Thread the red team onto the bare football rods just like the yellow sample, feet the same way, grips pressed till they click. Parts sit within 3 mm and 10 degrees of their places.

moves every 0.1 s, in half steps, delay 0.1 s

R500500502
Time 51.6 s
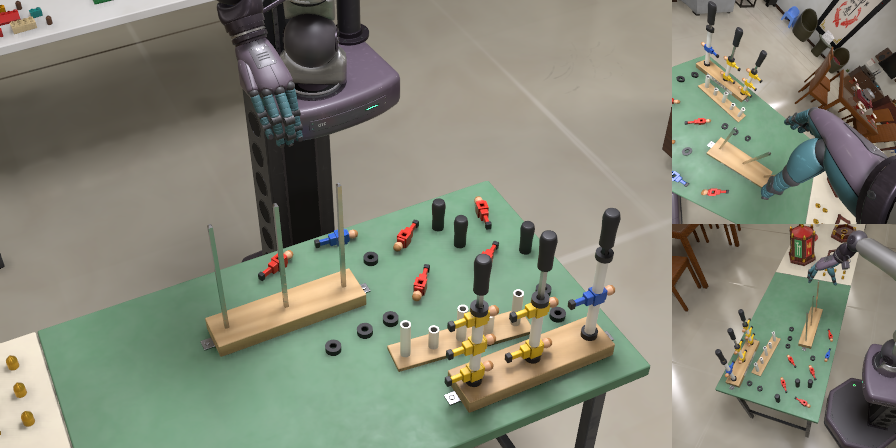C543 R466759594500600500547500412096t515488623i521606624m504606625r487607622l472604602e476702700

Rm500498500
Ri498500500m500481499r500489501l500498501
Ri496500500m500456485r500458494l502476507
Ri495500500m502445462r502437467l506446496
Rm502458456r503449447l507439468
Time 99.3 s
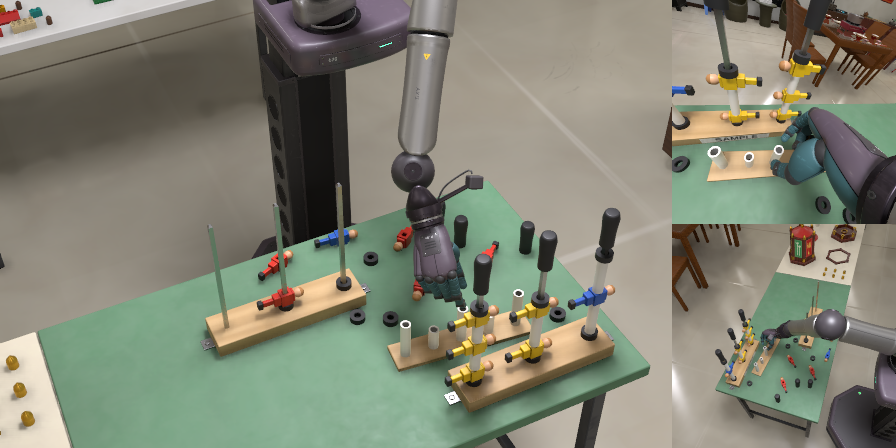C543 R543838564539592496490500401019t515523624i515571625m506543574r490540566l478539559e534724650

R496530487
R497542493
R496554497
R498558500e516560489
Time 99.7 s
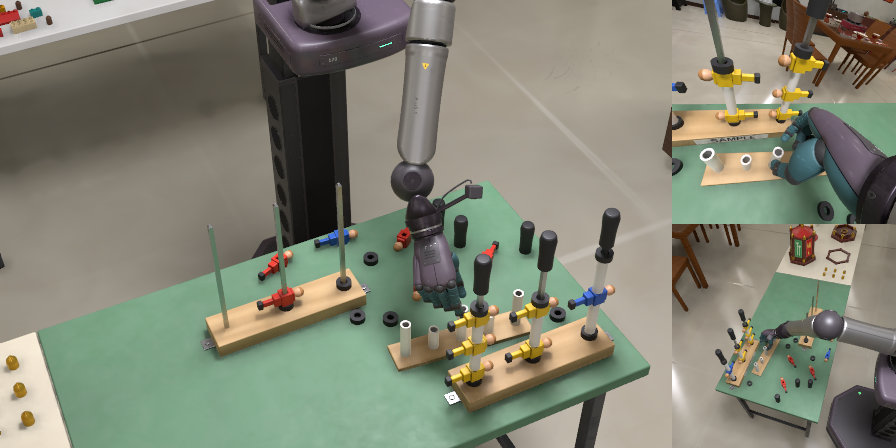C543 R542842562538592496490500401019t515523624i515571625m506543574r490540566l478539559e534729648

R498560502t500505500i500496500e518562491
R500546502
R498532502i500496500
Rt500503500i500496500
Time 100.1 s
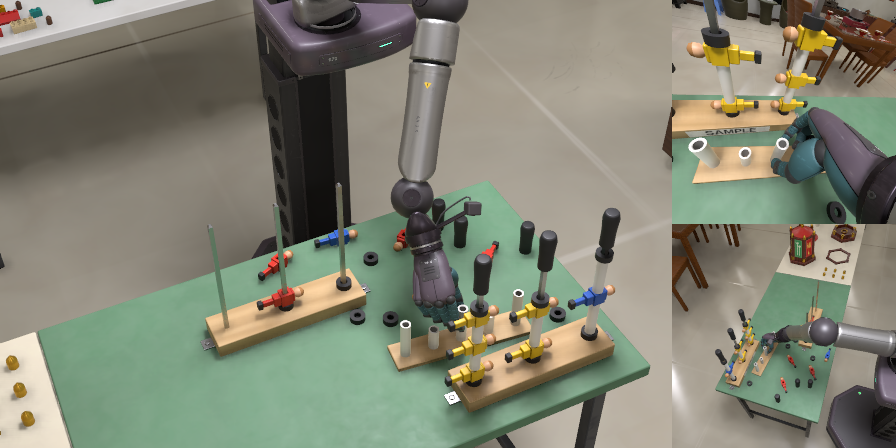C543 R542851562538592496490500400015t515526624i515568625m506543574r490540566l478539559e536737646

Rt500503500i500496500
Ri500496500
Rt500503500i501496500
Rt500503500i501496500
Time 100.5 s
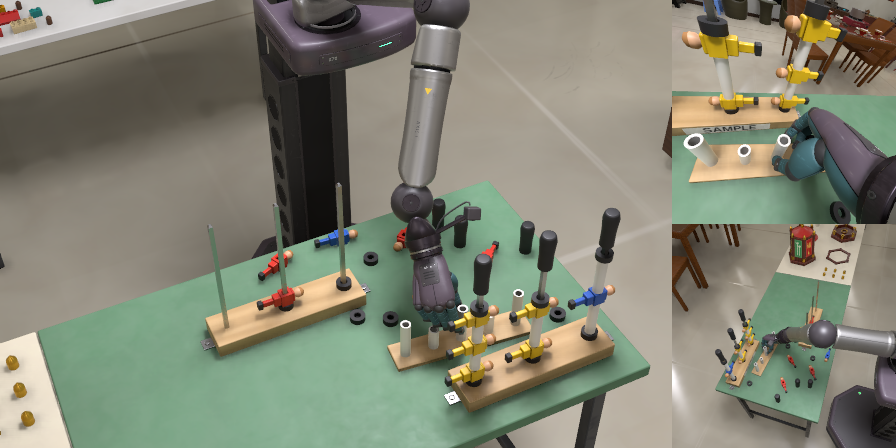C543 R542853561539592496490500401009t515529624i515564625m506543574r490540566l478539559e536739646

Rt500503500i501496500
Rt500502499i500498499
Rt501508498i501492497m500500498r500500498l501501499
Rt501514496i502486495m500500497r500500497l501500497
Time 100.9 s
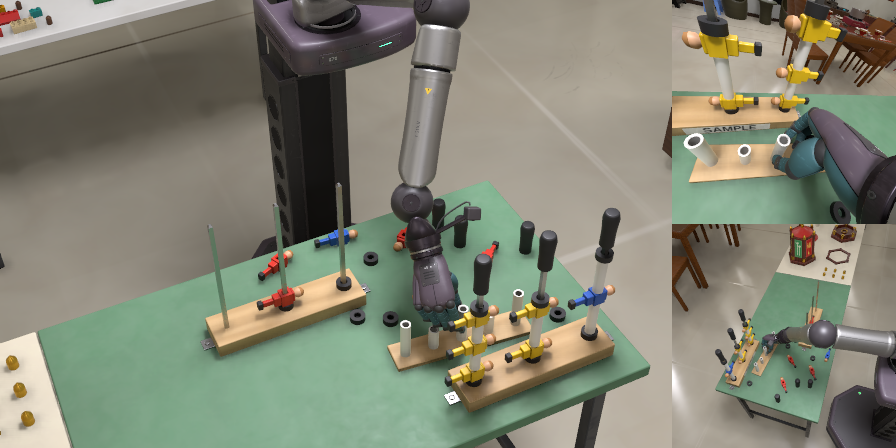C543 R542853561539592496490500401007t515531624i516562626m506543574r490540566l478539559e537739646

Rt501516495i502485495m500500497l501501497
R498488502t501516495i502485495m500500497r500500497
R498468502m500500497r500500497l501500498
R489438502t501513496i502488496m500500497l500500498
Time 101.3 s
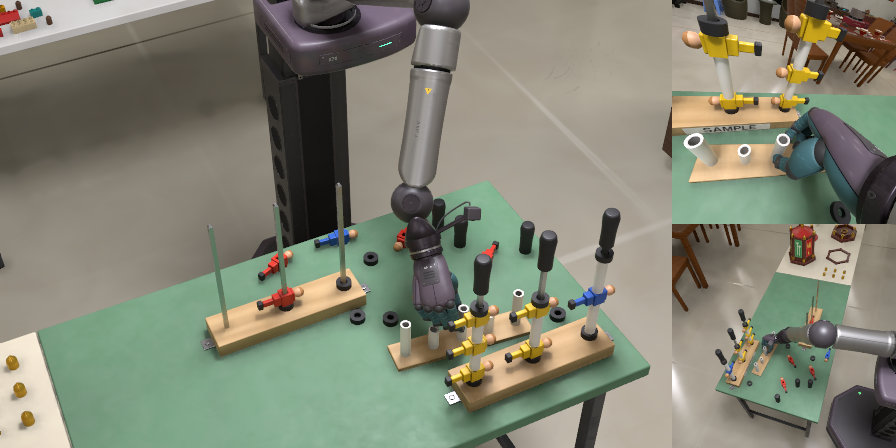C543 R542853562538592496490500401005t515532624i516560625m507544571r490540563l479540556e536739646

R477410506t501508498i501493498m500500497r500500497l500500498e477422512
R451392511t501506498i501494498m500500497l500500498
R421380518m500500497r500501497l500501498
R396376522m500500497l500501498e438390517
